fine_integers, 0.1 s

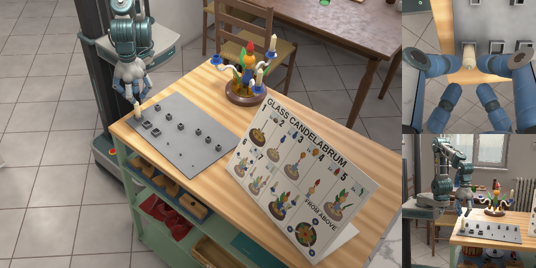R 366 -268 130, 0 0 -100, 64 -77 0, 34, tips 0 -26 157, 27 0 157, 0 27 157, -27 0 157. Base. Camera 1267 -898 1042, -47 51 -72, 74 67 0
36601,-26825,12988,-29536,-10637,-81,3441,0,-2647,15724,2654,0,15707,0,2694,15682,-2658,0,15720,0,0,0

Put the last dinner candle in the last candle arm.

36717,-26784,12956,-29563,-10662,-15,3479,0,-2687,15728,2684,0,15718,0,2722,15690,-2744,0,15740,-2,0,-1
